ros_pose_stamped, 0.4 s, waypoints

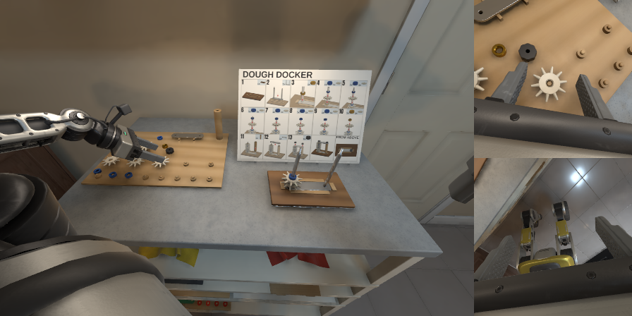R 319 -121 288, 0 0 -100, 0 -100 0, 110. L 330 520 58, 66 -26 -71, -36 -93 0, 68. Base. Head 35 40. Camera 110 49 413, 63 44 -64, 57 -82 0
right_pose: {position: {x: 0.3189, y: -0.1212, z: 0.2884}, orientation: {x: -1.000, y: 0.000, z: 0.000, w: 0.000}}
right_gripper: {position: 0.1100}
left_pose: {position: {x: 0.3299, y: 0.5203, z: 0.0582}, orientation: {x: 0.908, y: -0.169, z: 0.377, w: 0.071}}
left_gripper: {position: 0.0679}
base: {forward: 0.0000, left: 0.0000, turn_left: 0.000}
head: {pan: 0.612, tilt: 0.697}

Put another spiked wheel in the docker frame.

left_pose: {position: {x: 0.3304, y: 0.5197, z: 0.0264}, orientation: {x: 0.908, y: -0.169, z: 0.377, w: 0.070}}
